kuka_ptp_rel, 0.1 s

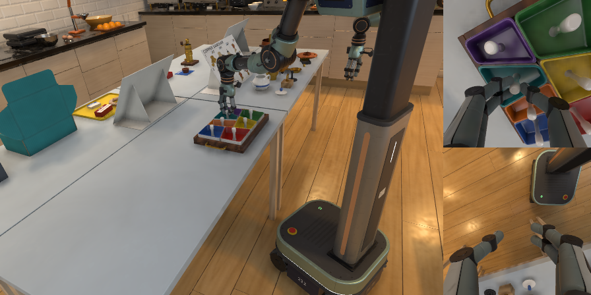R joints -47 52 127 35 -72 -64, 208 -359 172, 0 0 -100, -7 100 0, 44, tips 0 -31 145, 12 30 147, -12 30 146. L joints 18 -6 61 -7 -77 1, 518 185 76, 5 2 -100, -100 4 -5, 8, tips 0 12 145, 12 -13 146, -12 -12 146. Torso joints 890. Base. Camera -492 1007 686, 68 -51 -53, -64 -77 -7

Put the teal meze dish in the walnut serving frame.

R: GRIP(44.8)
L: PTP_REL {A1 -0.02, A2 0.05, A3 -0.19, A4 0.04, A5 0.21, A6 0.00}
L: GRIP(0.0)
